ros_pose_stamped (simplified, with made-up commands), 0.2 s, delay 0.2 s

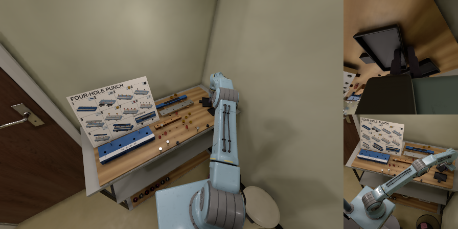R 704 -288 28, 0 1 -100, -31 -95 -1, 14. Head -12 45. Camera 19 168 642, 69 -14 -71, -20 -98 0
pose: {position: {x: 0.7035, y: -0.2882, z: 0.0282}, orientation: {x: -0.987, y: 0.159, z: 0.000, w: 0.003}}
gripper: {position: 0.0141}
head: {pan: -0.204, tilt: 0.785}

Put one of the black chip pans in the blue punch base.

pose: {position: {x: 0.7035, y: -0.2883, z: 0.0262}, orientation: {x: -0.987, y: 0.160, z: 0.002, w: 0.003}}
gripper: {position: 0.0002}
head: {pan: -0.202, tilt: 0.786}
